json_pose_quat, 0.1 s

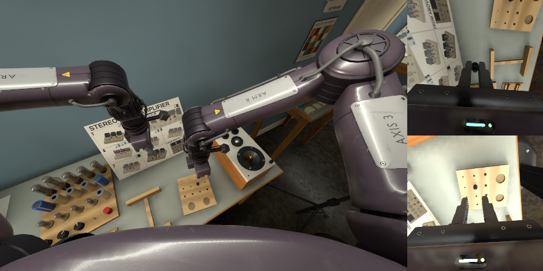R 354 15 985, -1 -1 -100, -96 -28 1, 26. L 408 205 1067, 0 -1 -100, -96 -29 0, 13. Base. Head 0 52. Camera 131 3 1507, 61 0 -79, 0 -100 0
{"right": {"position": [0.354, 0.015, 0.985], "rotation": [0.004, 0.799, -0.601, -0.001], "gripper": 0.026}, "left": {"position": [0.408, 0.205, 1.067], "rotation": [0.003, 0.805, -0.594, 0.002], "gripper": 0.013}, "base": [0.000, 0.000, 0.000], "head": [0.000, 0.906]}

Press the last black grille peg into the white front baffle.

{"right": {"position": [0.349, 0.029, 0.943], "rotation": [0.001, 0.802, -0.597, -0.002]}, "left": {"position": [0.426, 0.238, 1.085], "rotation": [-0.001, 0.805, -0.594, -0.001], "gripper": 0.000}, "head": [-0.003, 0.905]}
